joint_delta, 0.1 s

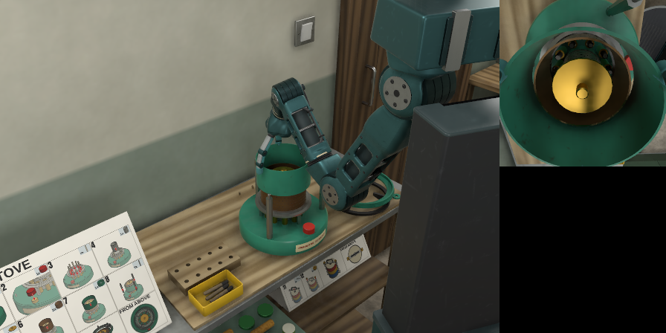R joints -22 20 116 -20 -100 -160, 482 118 256, 0 -1 -100, -99 15 0, 148, tips 0 -85 152, 71 41 152, -72 41 152. Torso joints 813. Base. Camera -667 501 1008, 82 -20 -54, -26 -97 -3

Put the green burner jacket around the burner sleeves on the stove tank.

R505460462523580506487t500511504i483489505m518489505 B500500500
